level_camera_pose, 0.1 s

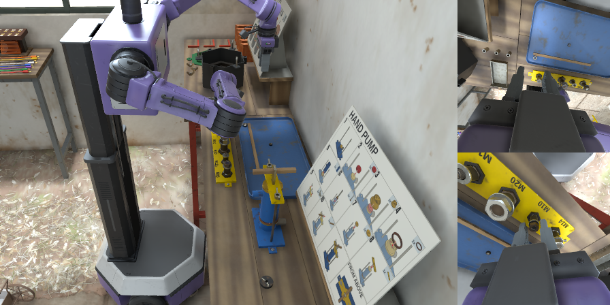R -4 871 1245, 0 100 0, -82 0 57, 26. L 149 661 1384, 0 100 0, 9 0 -100, 36. Base. Camera 931, 1 62 79, 100 -2 0
R499718561500600500418500557026 L537665596500600500509500400036 B500500500

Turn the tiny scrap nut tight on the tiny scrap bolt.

R499718561500600500400500506026
